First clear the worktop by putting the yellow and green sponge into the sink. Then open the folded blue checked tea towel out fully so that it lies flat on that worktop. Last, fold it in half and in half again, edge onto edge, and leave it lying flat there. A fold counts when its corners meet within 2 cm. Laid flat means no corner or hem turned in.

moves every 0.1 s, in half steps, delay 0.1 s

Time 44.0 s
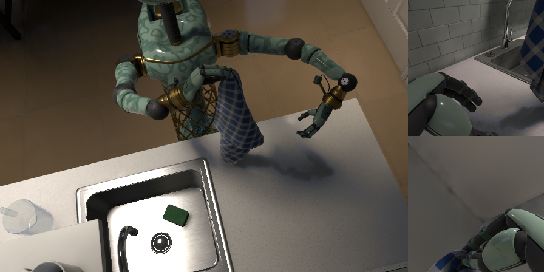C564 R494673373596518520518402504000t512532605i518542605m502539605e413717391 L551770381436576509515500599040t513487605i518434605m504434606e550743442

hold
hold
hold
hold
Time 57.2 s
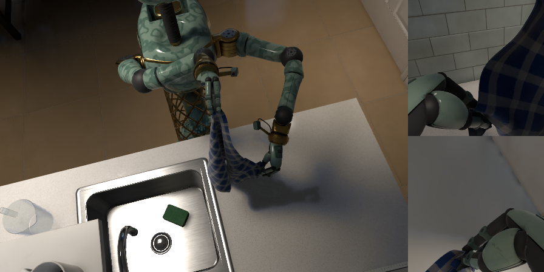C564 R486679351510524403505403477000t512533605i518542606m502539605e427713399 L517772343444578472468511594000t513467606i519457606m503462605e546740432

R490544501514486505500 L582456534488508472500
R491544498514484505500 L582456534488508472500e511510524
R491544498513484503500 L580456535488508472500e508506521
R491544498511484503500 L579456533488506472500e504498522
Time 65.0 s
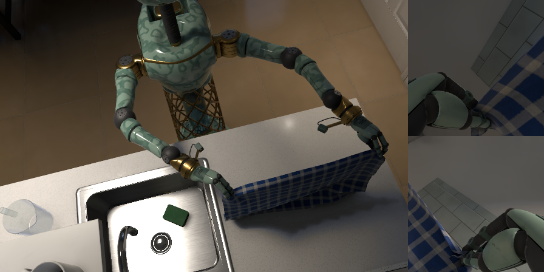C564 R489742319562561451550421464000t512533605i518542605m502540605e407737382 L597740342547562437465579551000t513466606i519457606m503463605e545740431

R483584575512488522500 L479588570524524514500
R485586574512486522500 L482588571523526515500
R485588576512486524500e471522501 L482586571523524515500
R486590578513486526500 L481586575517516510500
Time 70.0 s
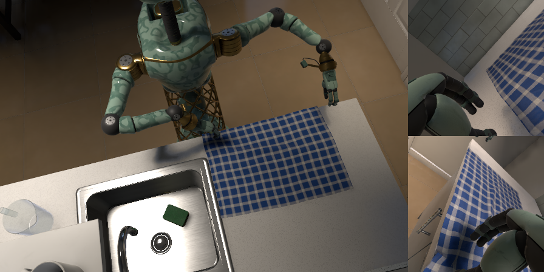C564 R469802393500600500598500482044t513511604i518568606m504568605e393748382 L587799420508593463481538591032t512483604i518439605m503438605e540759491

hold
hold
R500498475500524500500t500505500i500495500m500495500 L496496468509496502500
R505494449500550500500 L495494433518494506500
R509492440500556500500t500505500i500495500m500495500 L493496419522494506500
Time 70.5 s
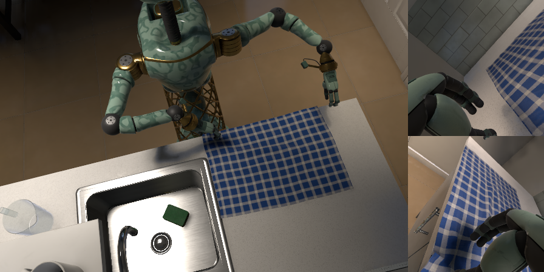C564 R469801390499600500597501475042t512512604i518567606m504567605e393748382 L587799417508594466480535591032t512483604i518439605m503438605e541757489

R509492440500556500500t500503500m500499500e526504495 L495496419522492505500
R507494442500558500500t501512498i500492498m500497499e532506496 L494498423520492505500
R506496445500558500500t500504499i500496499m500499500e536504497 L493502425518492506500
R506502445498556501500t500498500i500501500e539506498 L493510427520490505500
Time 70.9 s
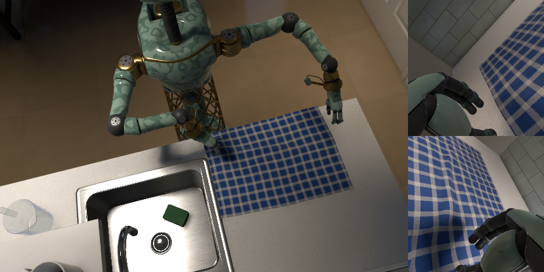C564 R472800376499600501576502436030t513519604i518561605m504562605e399748381 L586799399504598483474518595032t512483604i518439605m503438605e550749473

R506512445498556501500e546514500 L494516429520490505500
R506518447500556500500 L493520436518494504500
R507524448500552500500 L491524444513496503500
R507532455498534501500 L493528458
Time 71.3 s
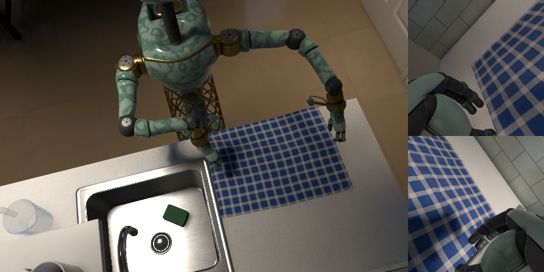C564 R474802363499600502542502409031t513518604i518561605m504562605e408750381 L586803383501600498468502595032t512483604i518439605m503438605e552748453

R503536464498514499500 L493526475
R499524482 L493514489
L494502502500500500500
R497500503
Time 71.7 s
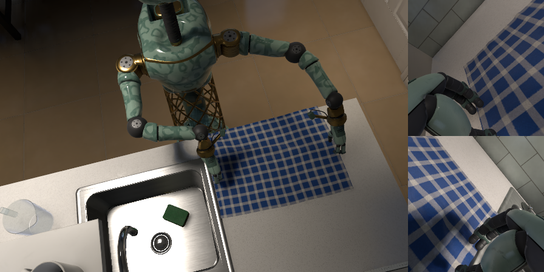C564 R476809355500600502527502404032t513517604i518561605m504562605e413754382 L586809376500600501467499594032t512483604i518439605m503438605e550750443

hold
hold
hold
hold
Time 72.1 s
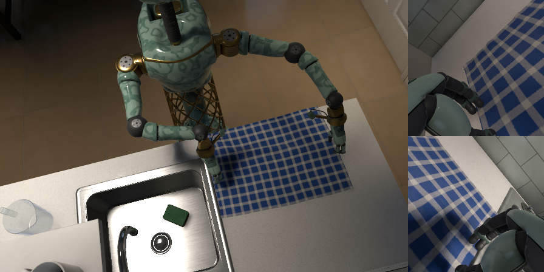C564 R475809355500600501527501404032t513517604i518561605m504562605e413754382 L586808376499600501467499594032t512483604i518439605m503438605e550750443

L493496504
L491496505
hold
hold
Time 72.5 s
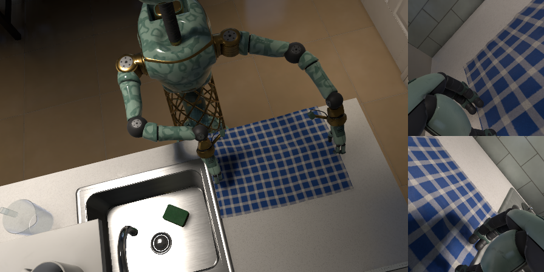C564 R476809355500600501527501404032t513517604i518561605m504562605e413754382 L585808376499600501467499594032t512483604i518439605m503438605e550750443

hold
R497510505 L493510506500498500500
R500520508 L491522506
R500522506 L491522506
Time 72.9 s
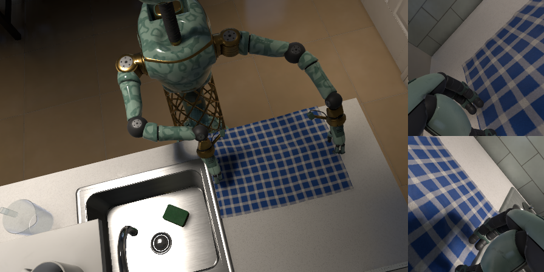C564 R476810355500600501527501404032t513517604i518561605m504562605e413754382 L585810376499600501466499594032t512483604i518439605m503438605e550751443

R497520503499502502500 L493518506
R498512501 L494508502
R499502498500500500500 L498502499
R504502491 L502502493
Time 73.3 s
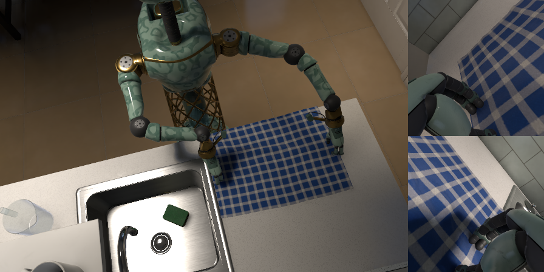C564 R476813355499600501526501403032t513517604i517561605m504562605e415756383 L585813377499600501466499594031t512483604i518439605m503438605e550752442

R509502485 L508500490m500500501
R512502482 L509500487i500498501
R510502483m499501501 L507502488
R507502488i501502501 L504502491
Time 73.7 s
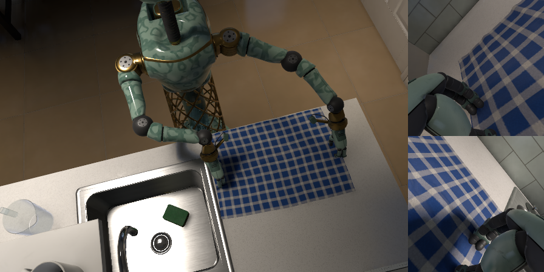C564 R479813351499600501526501404031t513517604i517560605m504561605e418756384 L588813373499600501466499594030t512483604i518440605m503439605e547755435

R506502490 L503500495
R503496495 L499494498m501498501
R500488500i500502500 L496486501i500498500
R497476503 L495474503m500499500
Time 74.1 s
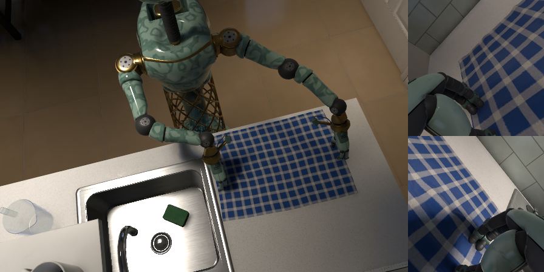C564 R480813350499600501526501404032t513517604i518562606m503562606e420756384 L589813372499600501466499594032t512483604i518438606m504438606e545756430

R495470505i500500499 L492468508i500500499
R493478506i500499500 L489476511
L488488509i500501500
hold
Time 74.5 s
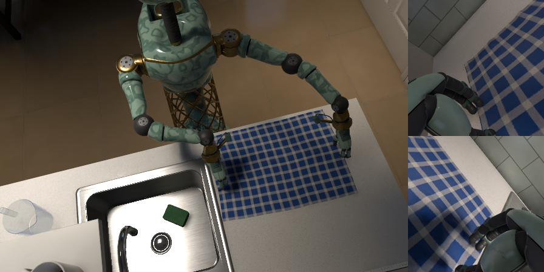C564 R480808350499600501526501404033t513517604i518562605m503562606e418753383 L589808372499600501466499594032t512483604i518438605m503438606e547753434

hold
Lm500501500
hold
L489496507
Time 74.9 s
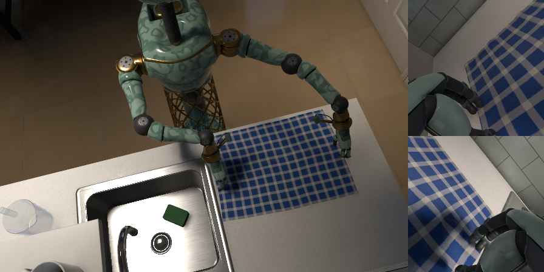C564 R480808350499600501526501404032t513517604i518561606m503562606e418753383 L589808372499600501466499594032t512483604i518438606m503438606e547753433

R495498505 L488496509
hold
hold
hold
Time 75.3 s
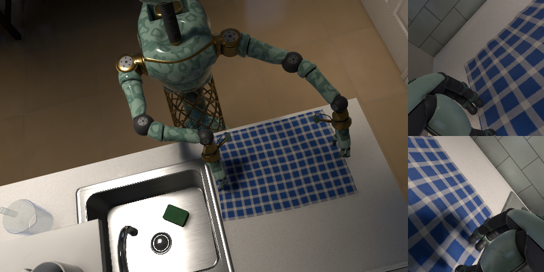C564 R480808350499600501526501404032t513517604i518561606m503562606e418753383 L589808372499600501466499594031t512483604i518438606m503439606e547752435

L491498505
R497508503 L491506505
R497522505499500498500 L491518506
R497526505e508526506 L491522506
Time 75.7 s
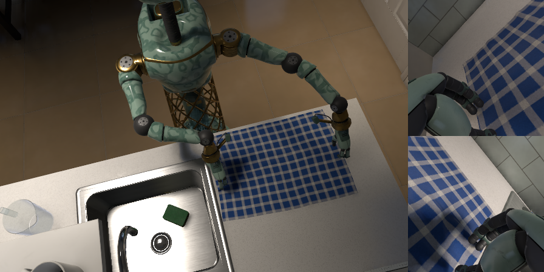C564 R480810350499600501526501404032t513517604i518561606m503562606e418754383 L589810372499600501466499594031t512483604i518438606m503439606e547753434

R495522503 L491520505
R495514503 L491512506501500498500
R497506505 L492504508m500499500
R500506508m501500500 L495502512
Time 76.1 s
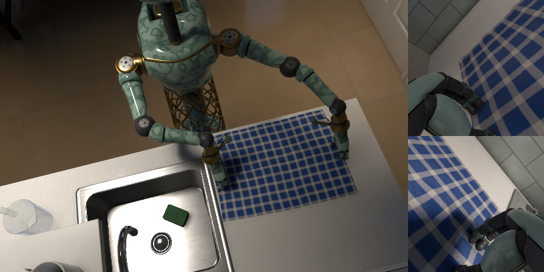C564 R480813350500600500526500404032t513517604i518561606m503562605e418757384 L589813372500600501466499594031t512483604i518438605m503439605e546755432

R504504514 L499502513
R504504515 L501502512
R504504514 L499502511
R501500510 L497498511
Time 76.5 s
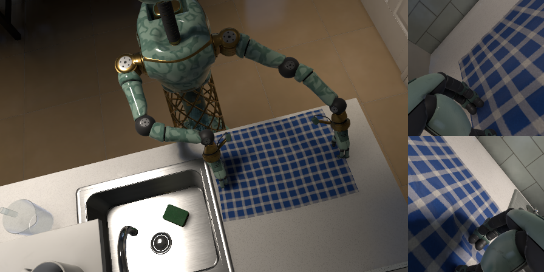C564 R480813352500600500526500404032t513517604i518562606m504562605e419757384 L590813373500600501466499594032t512483604i518438605m504438605e545756432

R500494506502498499500i500500499 L496492509
R497484505 L495482505
R495472503 L493470504
R493472504i500500501 L489468507
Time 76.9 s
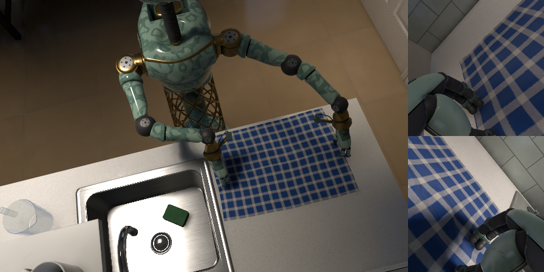C564 R481811353500600501527501404032t513517604i518561605m504562605e419756384 L591811374500600502466498594032t512483604i518438606m504438605e546755434

Ri500500501
hold
hold
hold
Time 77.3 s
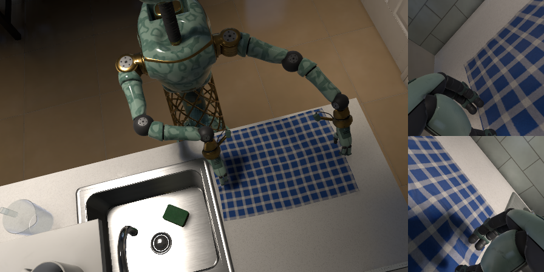C564 R481808353500600501527501404032t513517604i518562606m504562605e418754383 L590808374500600502466498594032t512483604i518438606m504438605e547752435

hold
R490512494 L490510503498500501500
R484522488 L490522501
R485526491 L490522503
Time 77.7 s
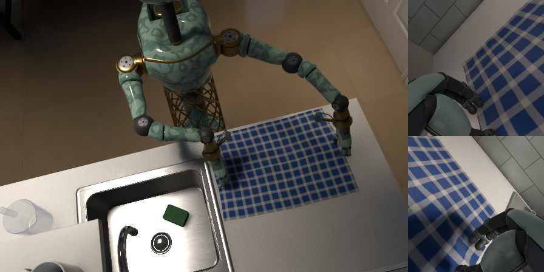C564 R480810352500600501527501404032t513517604i518562606m504562605e418755384 L590811374500600501466499594032t512483604i518438606m504438605e547753435

R492522500 L491518505
R497512503 L491510506
R497506505501500502500 L490504509500502500500
Rm499500500
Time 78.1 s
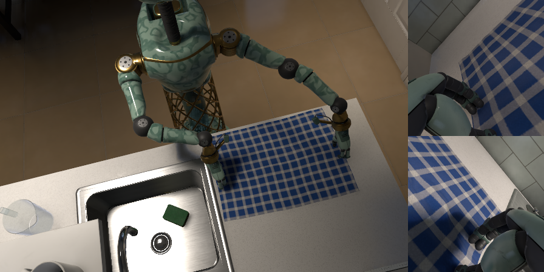C564 R479813351500600501527500404032t513517604i518562606m504562605e418757384 L590813373500600500466500594032t512483604i518438605m504438605e545757431

L493504504
hold
R499506502t500503500i500495499m500496500 Lt500497501i500505500m500504501
Rt500504500i500494500m500495500 Lt500496501
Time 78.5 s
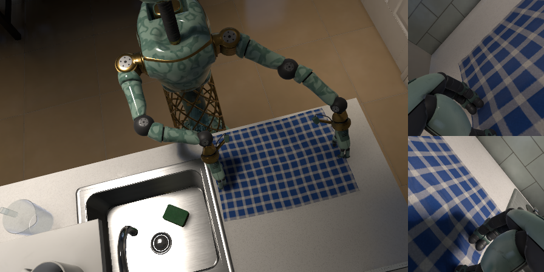C564 R479813351500600500527501404032t513517604i518561605m503561605e418757384 L590813373500600500467500594031t512483604i518439605m503438605e544757430

Rt500504500i500495500 L493504504502500501500t500496500i500506500m500505500
Rt500504500i500496500m500496500 Lt500495500i500506500m500505500
Rt500503500i500495500m500496500 Lt500495500i500506500m500505500
Rt500503500m500496500 Lt500495500i500506500m500504500
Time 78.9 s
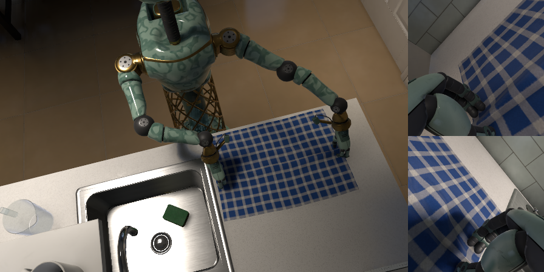C564 R479813351500600501527501404022t513521604i518556605m503556605e418757384 L590813373499600500467500594021t512479605i518445606m504445605e543757429

Rt500504500i500496500m500496500 Lt500495500i500506500m500505500
Ri500495500m500496500 Lt500495500i500506500m500504500
Rt500504500m500496500 Lt500495500i500506500m500504501
Rt500504500i500496500m500496500 Lt500494500i500506500m500504501
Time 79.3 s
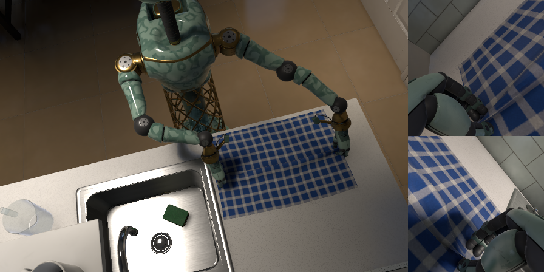C564 R479813351500600501527501404013t513525604i518550605m503551605e419757384 L590813373499600500467499594009t512474605i518452606m504450605e543757429

Rt500504500i500496500m500496500 Lt500494500i500506499m500505500
Rt500504500i500496500m500496500 Lt500494500i500507499m500505500
Rt500504500i500496500m500496500 Lt500493499i500506498m500505500
Rt500504500i500496500m500496500 Lt500499499m500505500
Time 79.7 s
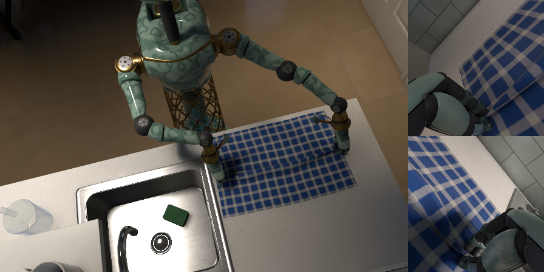C564 R479813351500600501527501404004t513529604i518546605m503546605e419757384 L590813373499600501467499594000t512469605i518457606m504456605e543757429

Rt500505500i500496500m500496500 Li499503499m500506500
Rt500505500i500495499m500496500 Lt501489497i499507498m500502499
Ri500495499m500495500 L495506505t503475491i498514493m500505496
Rt500507497m500498499 Lt505465483i496521488m501508494
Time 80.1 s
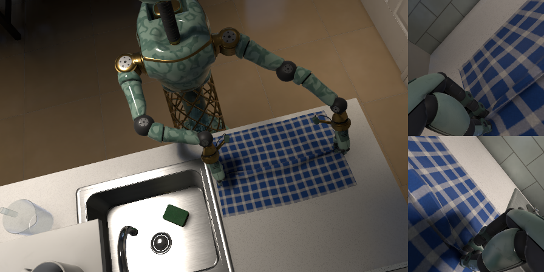C564 R479813351500600501527501404000t513531605i518543606m503542605e419757384 L590813373499600501467499594000t512470605i518459605m503459605e543757429

Rt502521492i498487495m501494497 Lt505464481i496523487m501510494
Rt503532484i497479489m501490494
Rt504535481i497477487m501489493
hold
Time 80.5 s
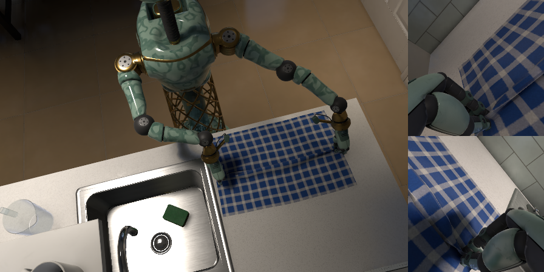C564 R479813351499600501527501404000t513532605i518541605m505541605e419757384 L590813374499600501467499594000t512468605i519458606m504459605e543758429

hold
hold
R498482501498500499500 L496480501498500499500
R496456501493500498500 L496454501493500498500
R494432502489498497500 L493430504489502497500
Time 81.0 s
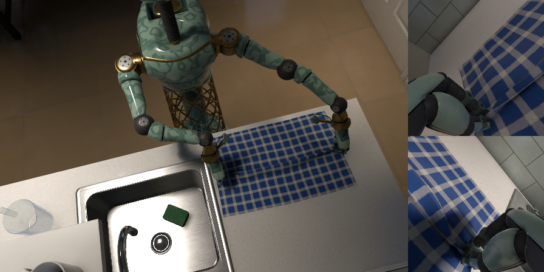C564 R479812351500600501527501404000t513533605i518541605m504541605e418756384 L590812373499600500467499594000t512468605i519458606m505459605e545756431

R490418503486496495500e483466492 L489414507484502494500e522466550
R488408503484496494500e484466496 L485406506481502493500e513474542
R489406499481496493500 L484402500482502494500t505465480e507480527
R492408492480496493500 L484404494482504494500
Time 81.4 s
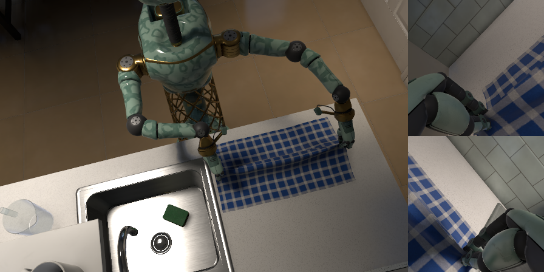C564 R479795350503600491529490405000t513533605i518541605m504541605e413748382 L590795372503599490468511594000t512468605i519458606m505459605e551747444

R490412486480496493500 L482410488480504493500
R482422478480494493500 L478422479478502494500
R473432470480494493500 L469432471478502494500
R465442464478496494500 L461442463480502493500
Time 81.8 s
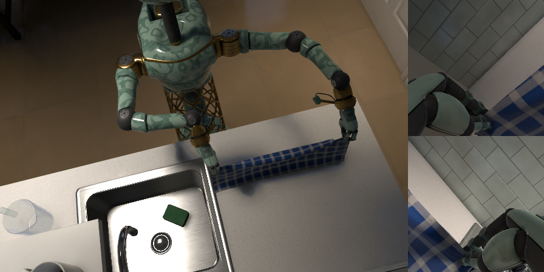C564 R476773345510596474532472410000t513533605i518541605m504541605e405737382 L587773368508596472471529591000t512468605i519458606m505459605e551743450

R464454458480496493500 L458452459480504493500
R474474455484496496500 L470474458484504496500
R487496458491498496500e499518496 L485494459491502498500
R498510461 L496510462496500499500
